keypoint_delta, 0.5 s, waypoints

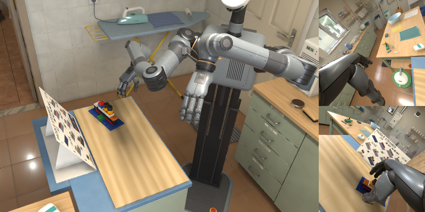R -110 973 1351, 2 100 -4, -75 -1 -66, 60, tips 17 8 123, 27 85 125, 6 85 125, -13 40 66. L 141 653 826, 0 100 0, 35 0 94, 96, tips 17 13 122, 29 -106 123, 6 -107 125, -18 -107 121. Camera 1191, 3 62 79, 100 -5 0

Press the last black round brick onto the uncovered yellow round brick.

done
